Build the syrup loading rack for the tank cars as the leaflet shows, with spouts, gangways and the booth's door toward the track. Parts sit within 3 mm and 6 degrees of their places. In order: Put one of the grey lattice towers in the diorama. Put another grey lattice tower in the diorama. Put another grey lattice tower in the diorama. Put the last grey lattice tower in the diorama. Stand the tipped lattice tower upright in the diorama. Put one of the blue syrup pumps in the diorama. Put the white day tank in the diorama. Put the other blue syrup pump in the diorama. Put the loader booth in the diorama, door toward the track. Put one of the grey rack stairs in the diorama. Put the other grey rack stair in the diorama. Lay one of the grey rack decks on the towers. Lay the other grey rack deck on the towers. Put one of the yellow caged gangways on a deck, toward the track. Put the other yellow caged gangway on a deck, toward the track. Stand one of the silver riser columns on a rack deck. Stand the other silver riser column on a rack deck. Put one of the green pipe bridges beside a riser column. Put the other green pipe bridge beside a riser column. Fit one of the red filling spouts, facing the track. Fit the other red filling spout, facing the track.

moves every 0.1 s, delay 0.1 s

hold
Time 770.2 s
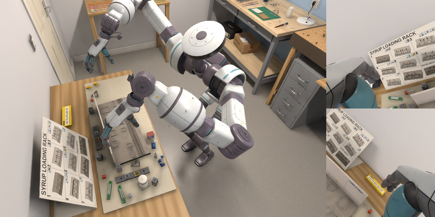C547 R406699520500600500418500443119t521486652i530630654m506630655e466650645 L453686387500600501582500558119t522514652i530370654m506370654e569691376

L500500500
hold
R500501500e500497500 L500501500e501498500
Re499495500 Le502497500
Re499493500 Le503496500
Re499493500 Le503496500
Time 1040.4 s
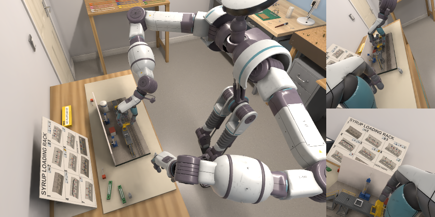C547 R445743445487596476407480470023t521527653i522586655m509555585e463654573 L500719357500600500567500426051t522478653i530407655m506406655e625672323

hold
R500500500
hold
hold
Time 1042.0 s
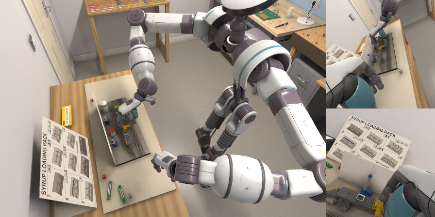C547 R445747446487596476407480469023t521527653i522586655m509555585e463657574 L500719357499600500567500426051t522478653i530407655m506406655e625671323

R497499492517500493500
R498500492517500493500
R499499495512500495500
hold
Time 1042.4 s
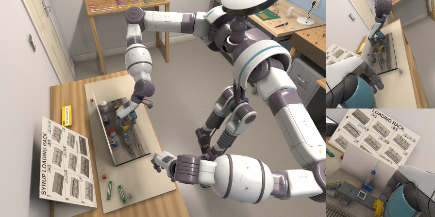C547 R444747445495600495406494467023t521527653i522586655m509555585e460649562 L500719357500600500567500426051t522478653i530407655m506406655e625672323

hold
hold
hold
hold
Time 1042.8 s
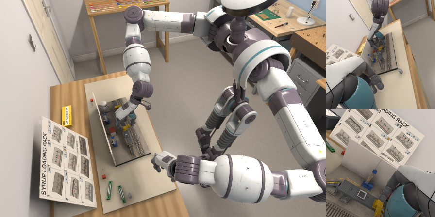C547 R444747445498600500406498467023t521527653i522586655m509555585e460647559 L500719357499600500567500426051t522478653i530407655m506406655e625671323

hold
Rt500502500i500497500
R500501500t501500500i500499500
Rt500499500i500501500e500497498
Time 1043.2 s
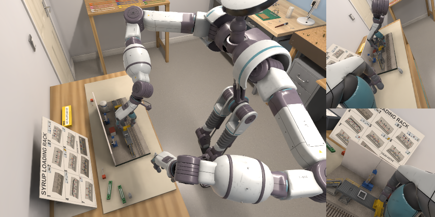C547 R444747444497600500406498467023t521527653i522586655m509555585e460647559 L500719357499600500567500426051t522478653i530407655m506406655e625671323

hold
Rt500499500i500501500
Rt500499500i500501500
Rt500495500i499505500
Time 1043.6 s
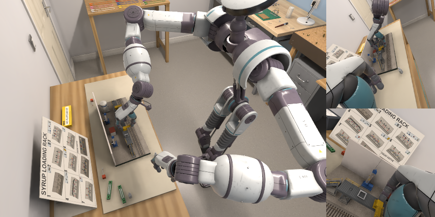C547 R444747444497600500406498467025t522526653i522587655m509555585e460646559 L500719357499600500567500426051t522478653i530407655m506406655e625671323

Rt500495500i499507499m500500503
Rt500497500
Rm500499506
Rt500501500m500500505
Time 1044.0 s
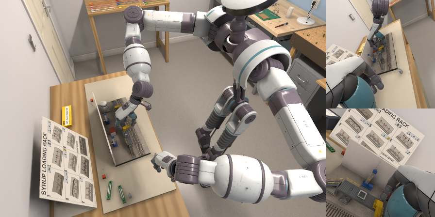C547 R444747444497600500406498467032t521521653i522593655m509555587e460646559 L500719357499600500567500426051t522478653i530407655m506406655e625671323

Rm500500504
Ri500499500
hold
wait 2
R501496499500499500500
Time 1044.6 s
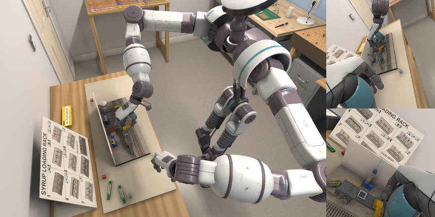C547 R444747444497600500406498467032t521522653i521594654m509554592e460646559 L500719357499600500567500426051t522478653i530407655m506406655e625671323

R503488498500498500500
R508484493500494501500
R516489486500488501500
R525498478500482500500e499495490
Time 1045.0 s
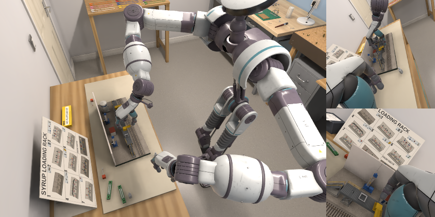C547 R446742442497600500408497461031t521522653i522594654m509554592e460644559 L499719357499600500567500426051t522478653i530407655m506406655e625671323

R531503472499478500500e499497486
R534506468499476500500e499499483
R536509467499474500500e498503481
R536510467499474500500e498503479
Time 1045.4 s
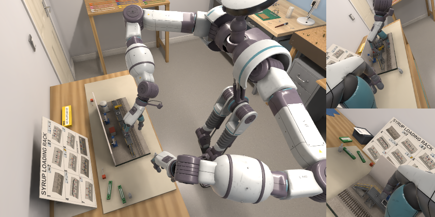C547 R458744431497600499424496435031t521522653i522594654m509554592e459643554 L500719357499600500567500426051t522478653i530407655m506406655e625671323

R534511470499475500500e499503478
R531508472499477500500e500500479
R529509474499479499500e500501479
R525509477499482499500e500501479
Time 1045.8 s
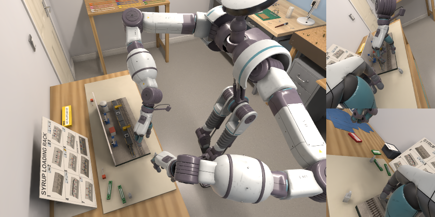C547 R472748418497600497450496414031t521522653i522594654m509554592e459643544 L500719357500600500567500426051t522478653i530407655m506406655e625671323

R522508479498484499500e501499480
R516506485499488499500e501498485
R508503493499494499500e501500493
Re500501499
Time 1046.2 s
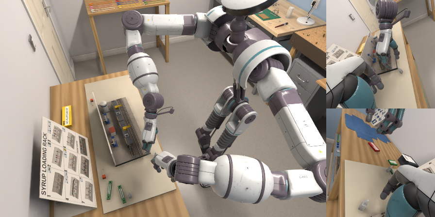C547 R479751411498600496468495405031t521522653i522594654m509554592e459643536 L500719357500600500567500426051t522478653i530407655m506406655e625671323

hold
R500500500500500500500
R501501499t500502500i500499500
R504504496t500505500i501495500
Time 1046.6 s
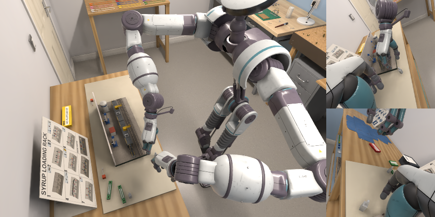C547 R479750411498600495468495405031t521522653i522594654m509554592e459643535 L499719357499600500567500426051t522478653i530407655m506406655e625671323

R508509494t500508500i501492500
R510511492t500510500i501490501
R510512492t500503500i500497500
R508512492t501513497i502488497m500500497
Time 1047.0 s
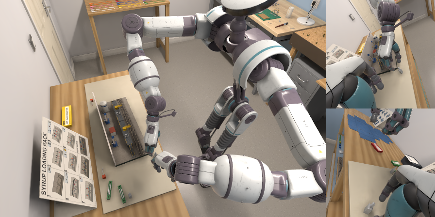C547 R482754408498600495468495405018t522531653i523585655m509554592e459646533 L500719357500600500567500426051t522478653i530407655m506406655e625671323

R507512494t500501500i500497500m500500501
R504512497i500500501m500500501
R502511498t500508498i501492498m500500499
R501510499t500499500i500501500m500500501
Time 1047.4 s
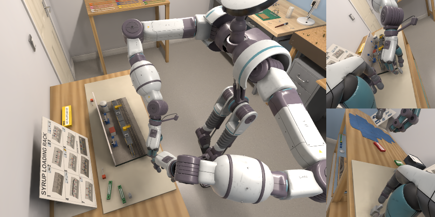C547 R485759406498600495468495405013t522534653i523581655m509554592e459652530 L500719357499600500567500426051t522478653i530407655m506406655e625671323

R501508500t499499501
R500505500
Rt500498501
R500500500
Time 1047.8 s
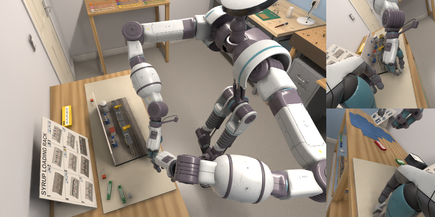C547 R485761406498600495468495405013t521535653i523581655m509554593e459655529 L500719357499600500567500426051t522478653i530407655m506406655e625671323

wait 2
Rt500505499i500498500
Rt500507499i500496500
Rt500506500
Ri500496500
Rt500503500i501496500
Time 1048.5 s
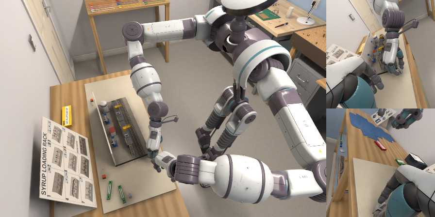C547 R485761406498600495468495405006t522540653i523578655m509554593e459655529 L500719357499600500567500426051t522478653i530407655m506406655e625671323

Rt500504500i501496500
Rt500504500i501496500
R500499500t500499500i499500500
R500497500t500503499i500497499m500500498e500494498
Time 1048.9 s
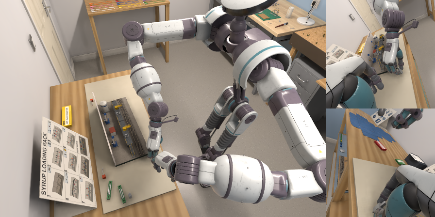C547 R485761406498600495468495405001t522543654i524575655m509554593e459655529 L500719357499600500567500426051t522478653i530407655m506406655e625671323

R500494500m500499496
R501490500t500505499i500496499
R501488500m500500496
R500491500m500500496
